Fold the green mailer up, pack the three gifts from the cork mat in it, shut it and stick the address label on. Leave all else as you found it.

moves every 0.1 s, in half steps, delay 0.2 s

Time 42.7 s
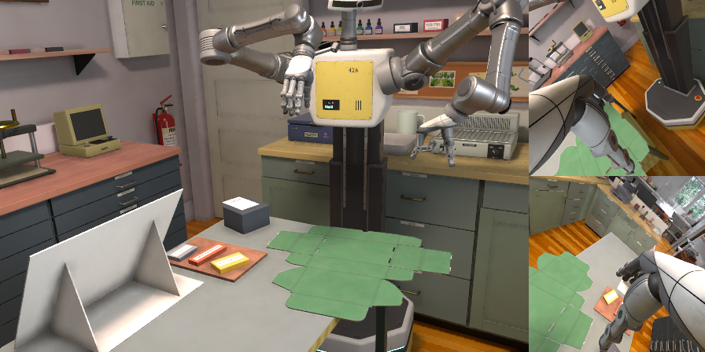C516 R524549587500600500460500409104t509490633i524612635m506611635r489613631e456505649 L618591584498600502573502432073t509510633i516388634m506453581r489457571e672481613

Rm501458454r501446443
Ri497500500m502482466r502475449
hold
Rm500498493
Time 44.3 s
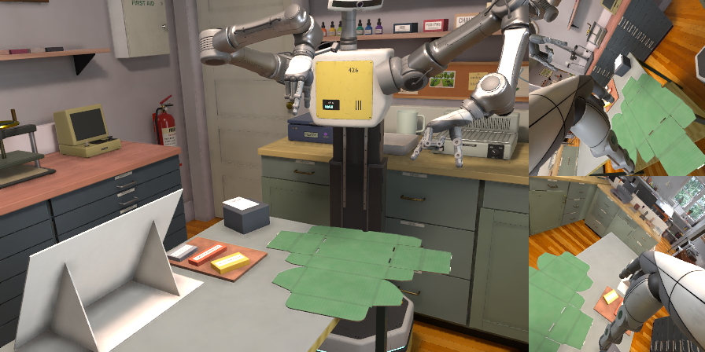C516 R524549587500600500460500409074t509490633i516612634m507547580r489544572e456505649 L615586562474590466589509456073t509510633i516388634m507453580r489457571e685485620

L586538453481448501500e570562538
L590566482494452492500e569576536
L585588509506458487500e571596536
L566594525514470487500e567618535
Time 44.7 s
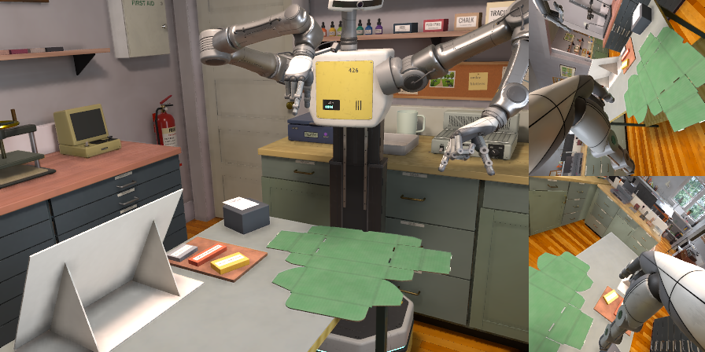C516 R524549587500600500460500409074t509490633i516612634m507547580r489544572e456505649 L631591547486582444599510489073t509510633i516388634m507453580r489457571e698495627

L536588529518484488500e558638529
L509576527519494493500e547650525
L481566530519504497500e529648516
L456560540522514502500e508642502
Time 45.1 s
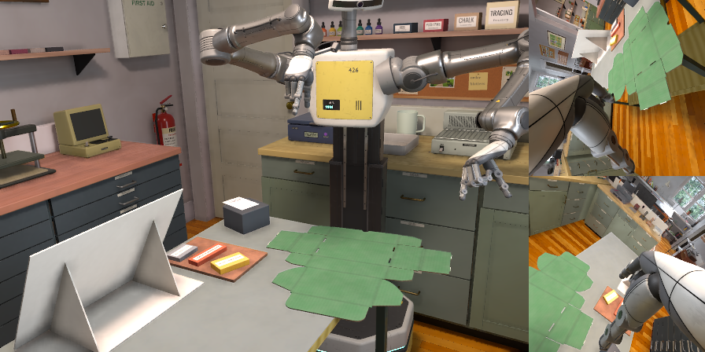C516 R524549587500600500460500409074t509490633i516612634m507547580r489544572e456505649 L643611550502588452600502508073t509510633i516388634m507453580r489457571e712517634

L437554549523524506500e493640496
L423542553522530510500e482628491
L416530556521534514500e473614486
L417518554516536517500e466602482
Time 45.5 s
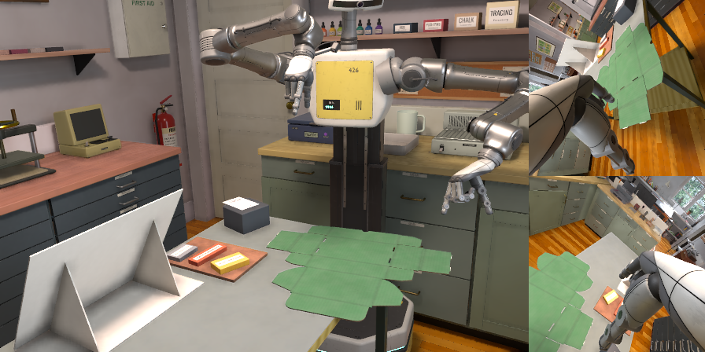C516 R524549587500600500460500409074t509490633i516612634m507547580r489544572e456506649 L633624559495594466600504496073t509510633i516388634m507453580r489457571e715547636

L422508551512536518500e464586482
L431502545510532515500e464574482
L444496538509528513500e467560485
L457494529505520512500e471544486
